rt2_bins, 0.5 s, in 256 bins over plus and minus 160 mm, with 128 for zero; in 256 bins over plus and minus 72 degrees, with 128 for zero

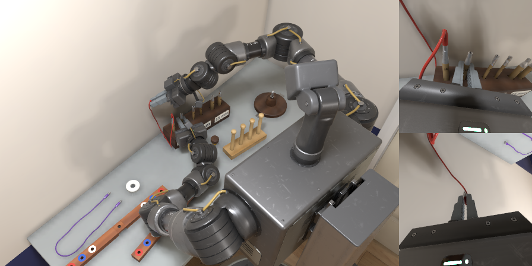R 628 25 249, 52 64 -57, -77 63 0, 7. L 613 -78 91, 95 -28 -17, -28 -96 0, 11. Base. Camera -201 540 1246, 48 -42 -77, -65 -76 1

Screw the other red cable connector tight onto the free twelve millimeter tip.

0 114 55 82 128 128 161 255 128 128 128 128 128 128 236 128 128 128
